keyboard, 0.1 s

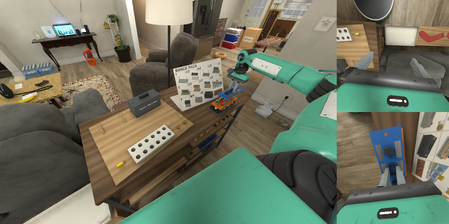R 423 436 647, 0 100 -2, -59 2 81, 19. L -472 233 68, 0 100 0, -89 0 -46, 110. Base. Head -28 45. Camera 600, 0 71 71, 100 0 0

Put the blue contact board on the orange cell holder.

R> a3 f3 w2 x10
